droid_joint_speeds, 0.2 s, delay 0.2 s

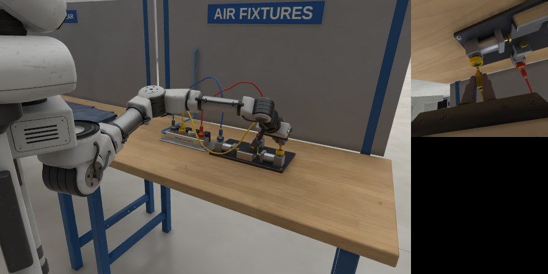R joints -39 105 93 89 -60 -70 -75, 952 -9 115, 71 21 -67, -28 96 0, 14. Torso joints 558. Camera 156 -655 490, 54 77 -35, 83 -56 2

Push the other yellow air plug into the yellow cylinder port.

[0.02, -0.04, 0.12, 0.01, 0.07, 0.08, -0.09, 1.00, 0.006]
